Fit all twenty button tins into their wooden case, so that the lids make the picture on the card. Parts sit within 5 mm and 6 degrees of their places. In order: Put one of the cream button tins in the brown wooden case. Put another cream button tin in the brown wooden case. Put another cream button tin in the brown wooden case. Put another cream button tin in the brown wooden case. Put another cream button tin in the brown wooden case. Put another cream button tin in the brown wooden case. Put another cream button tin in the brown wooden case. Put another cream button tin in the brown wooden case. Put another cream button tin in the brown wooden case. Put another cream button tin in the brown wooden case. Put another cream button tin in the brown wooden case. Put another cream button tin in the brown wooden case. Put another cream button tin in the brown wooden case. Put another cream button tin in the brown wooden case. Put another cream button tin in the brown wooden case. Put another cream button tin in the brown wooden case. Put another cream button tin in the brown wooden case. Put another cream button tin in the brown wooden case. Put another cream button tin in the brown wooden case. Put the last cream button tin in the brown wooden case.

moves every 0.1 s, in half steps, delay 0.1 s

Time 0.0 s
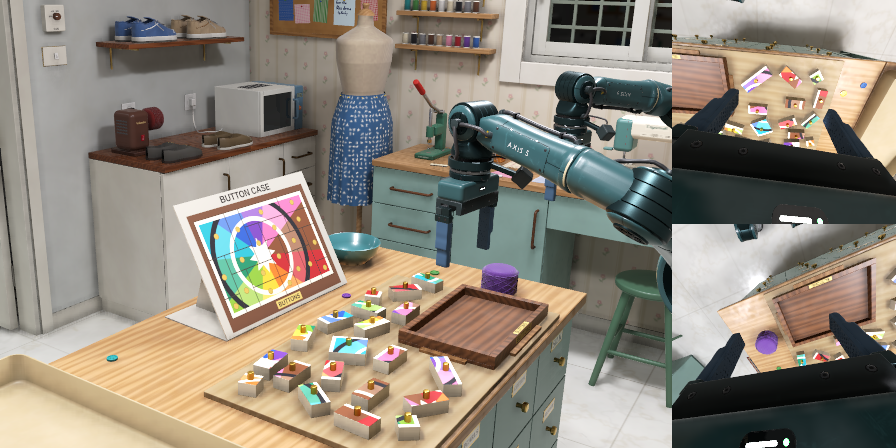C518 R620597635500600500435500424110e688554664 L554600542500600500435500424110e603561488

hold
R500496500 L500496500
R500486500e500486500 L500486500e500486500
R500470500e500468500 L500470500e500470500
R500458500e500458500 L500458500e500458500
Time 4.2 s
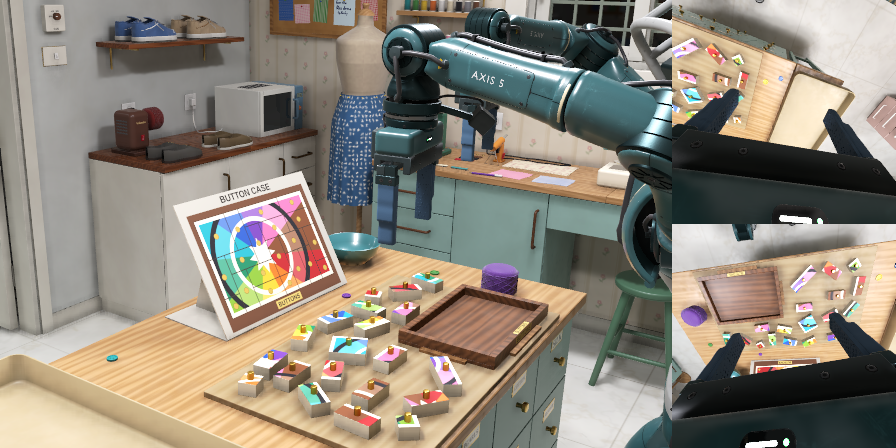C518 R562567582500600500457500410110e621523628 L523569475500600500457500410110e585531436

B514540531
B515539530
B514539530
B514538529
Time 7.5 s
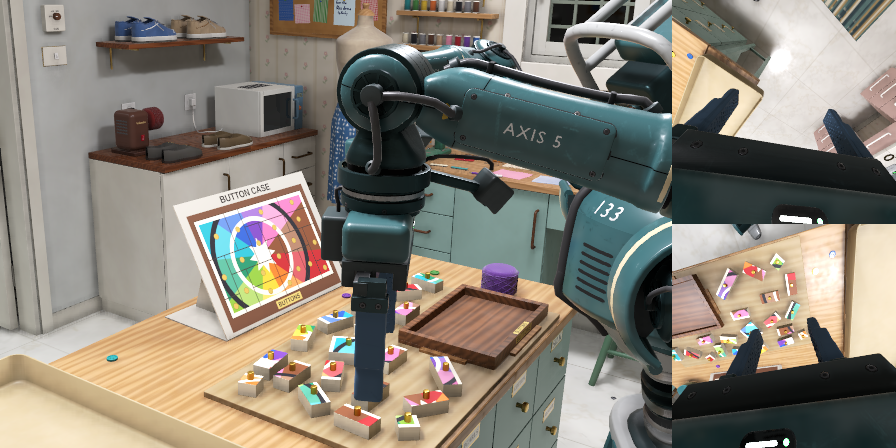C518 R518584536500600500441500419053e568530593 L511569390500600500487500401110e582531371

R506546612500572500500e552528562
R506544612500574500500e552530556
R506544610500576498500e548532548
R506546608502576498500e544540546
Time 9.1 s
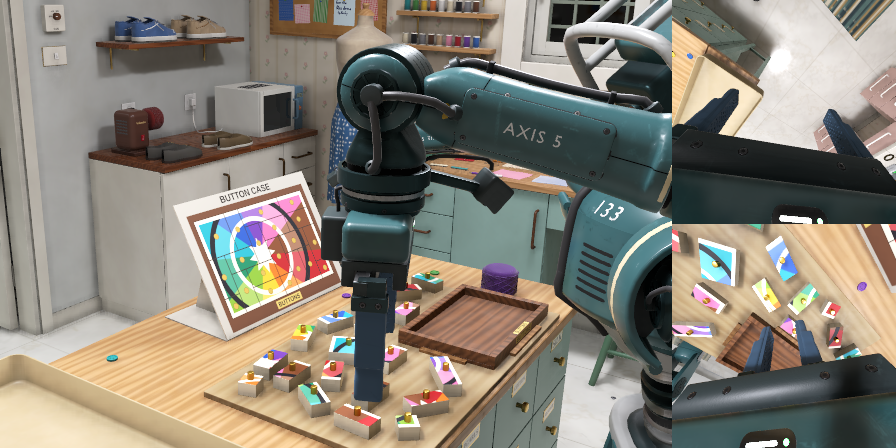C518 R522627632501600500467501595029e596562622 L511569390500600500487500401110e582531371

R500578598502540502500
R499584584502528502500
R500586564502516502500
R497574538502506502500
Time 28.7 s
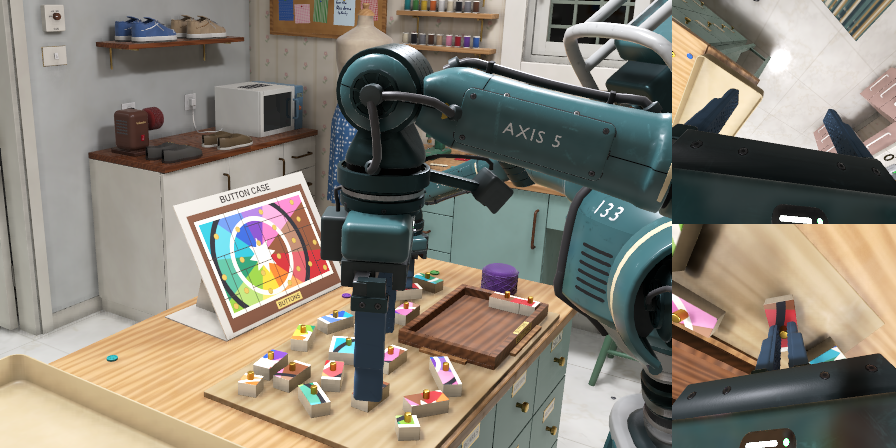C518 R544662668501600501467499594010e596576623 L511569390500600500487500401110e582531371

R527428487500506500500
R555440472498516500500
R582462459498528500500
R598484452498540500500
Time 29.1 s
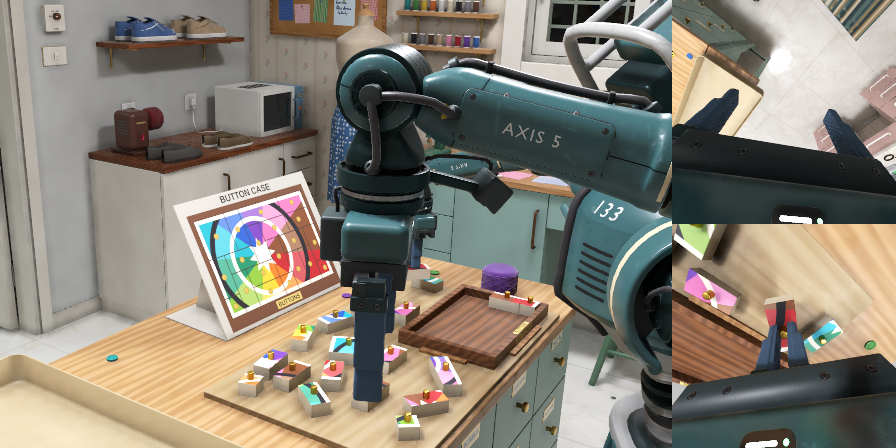C518 R548650667501600501470499595010e610572625 L511569390500600500487500401110e582531371

R604498448498550498500
R604504446498554498500
R606504446500556498500e616538458
R608502448500556500500e612534448
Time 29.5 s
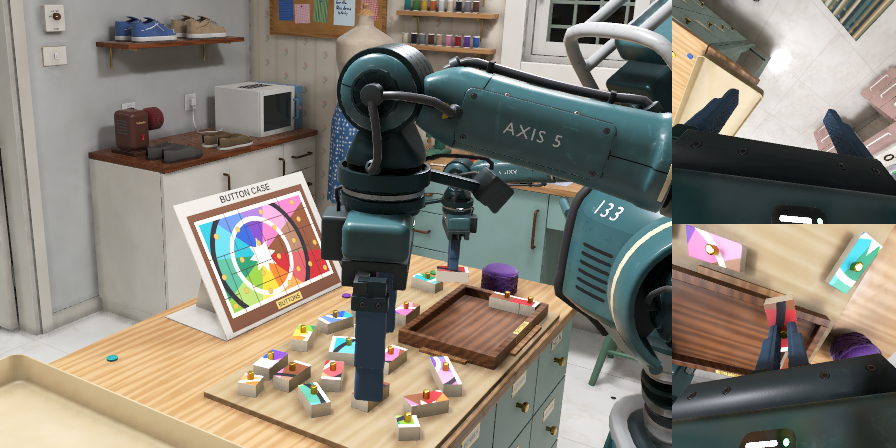C518 R569646657501600501501499600010e638579622 L511569390500600500487500401110e582531371

R606504448500552500500e600530442
R598512452498542498500e586520441
R584520457498530498500e574512443
R559528472498516498500e548508460
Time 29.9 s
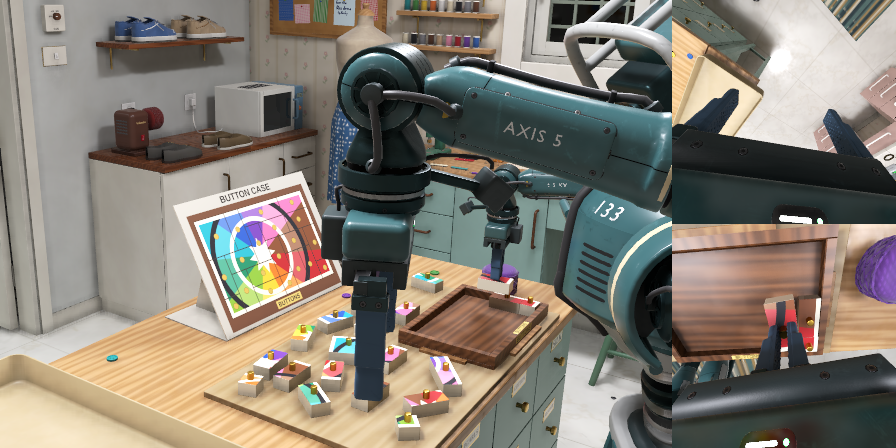C518 R594647645501600503542497591010e660586610 L511569390500600500486500401110e582531371

R533528485
R512518494
R504506498500500500500
hold
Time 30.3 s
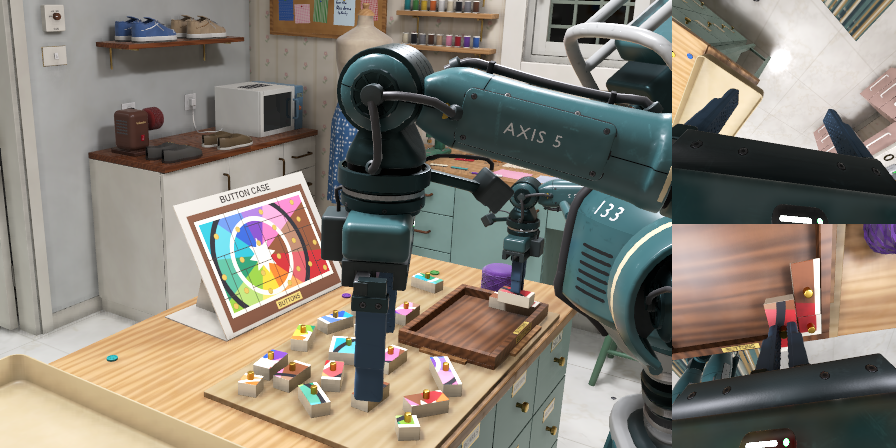C518 R603652641501600502549498587010e667587604 L511569390500600500487500401110e582531371

hold
R500516500
R500530498
R504536500
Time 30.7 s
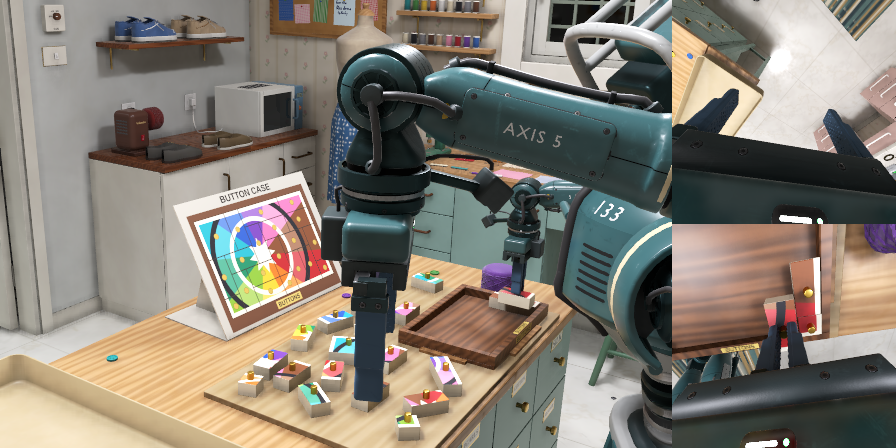C518 R603653641501600502549498587010e667587604 L511569390500600500487500401110e582531371

R506532502e500510498
R504524502
R502514500500502500511
R502506500
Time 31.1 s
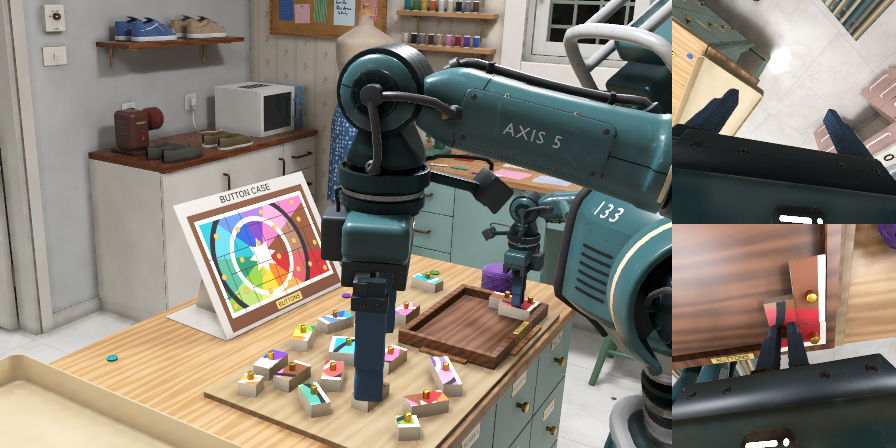C518 R604660641501600502549498587010e667588604 L511569390500600500487500401110e582531372

hold
hold
R500498500500500500509
R498482498
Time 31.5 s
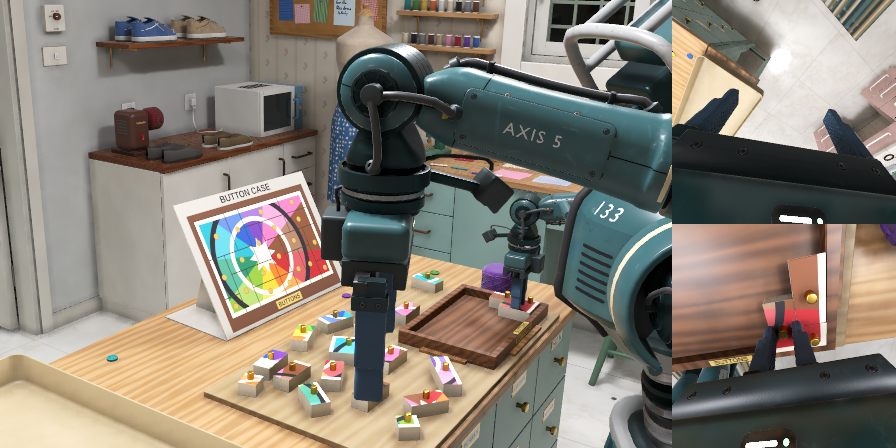C518 R604661641501600502549498587021e667588604 L511569390500600500487500401110e582531372

R492466494
R467466475
R436476454e473500523
R412488437e455502536
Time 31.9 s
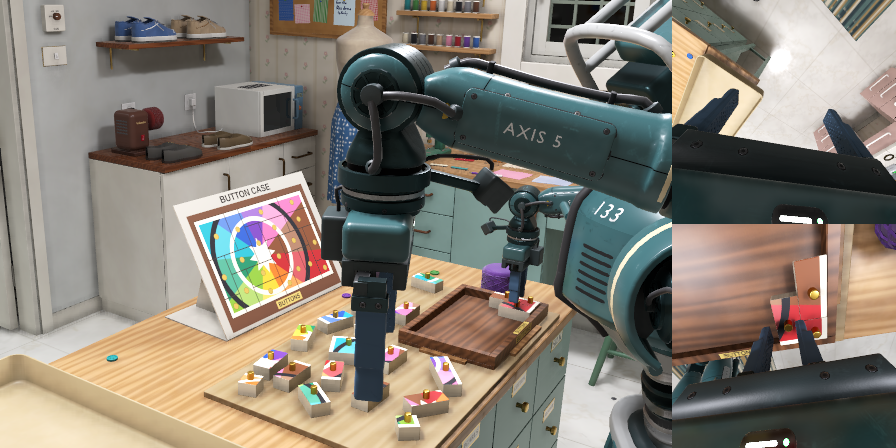C518 R601656639501600502549498587030e666587605 L511569390500600500487500401110e582531372

R401496426e436496548
R397498422e418488555
R397496424500500498500e406472558
R399496424500502498500e386446560
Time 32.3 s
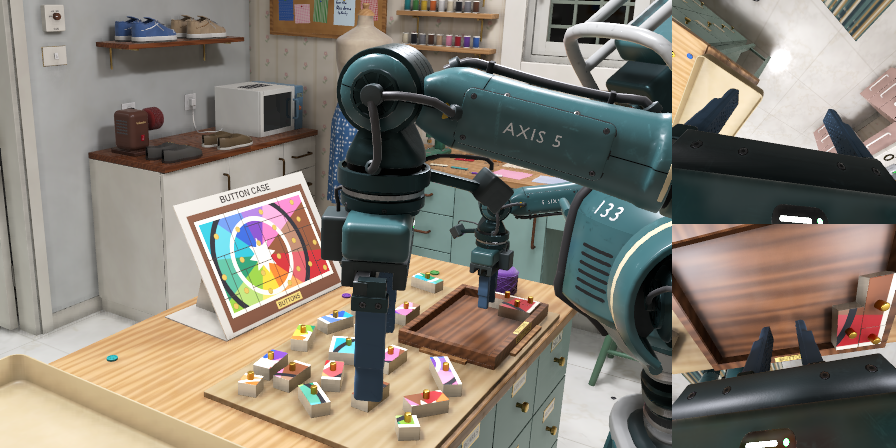C518 R580654624501600502549498587030e653586614 L511569390500600500487499401110e582531371

R397498422e372444549
R397502422
R395498426
R395498424e362476505 Le500502500
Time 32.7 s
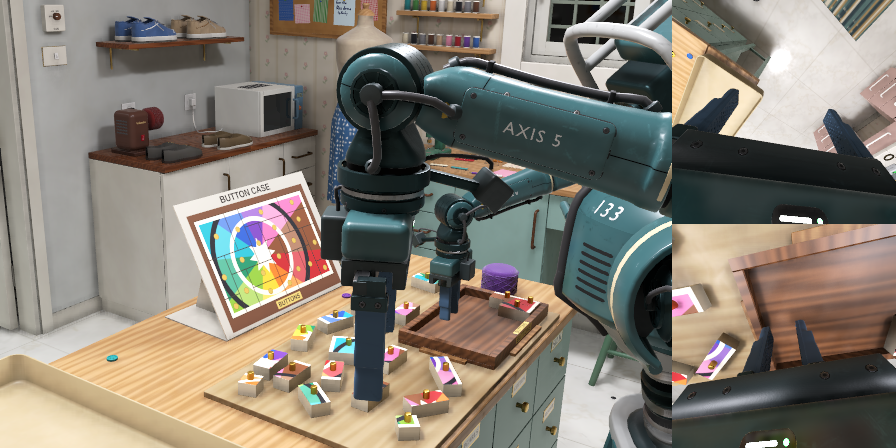C518 R558654606501600502550498587030e626575625 L511569390500600499486499401110e582530371

R393496424500502502500
R395498422
R393498424
R395500424
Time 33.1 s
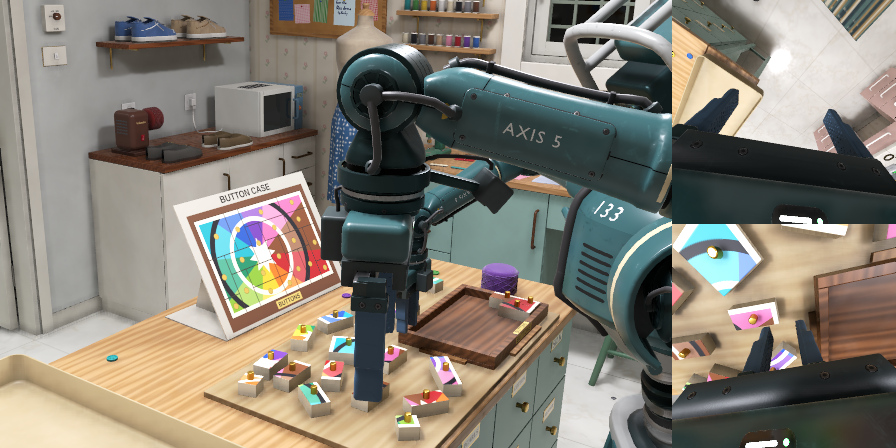C518 R538654591501600501550498586030e596571623 L511569390500600500487499401110e582531371

R395498424e384494444
R401500426e398498440
R408504434500502502500e410504437
R436516454
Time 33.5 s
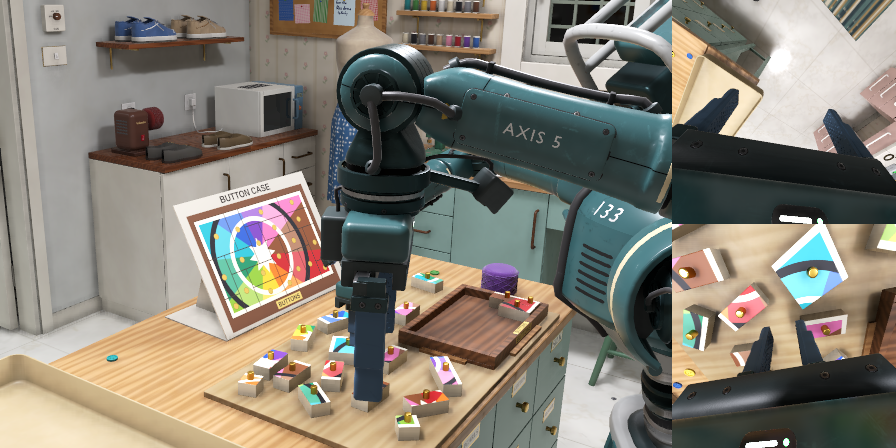C518 R513654572501600501550499586030e570571611 L511569390500600499487499401110e582531371

R461520473
R482514489
hold
hold
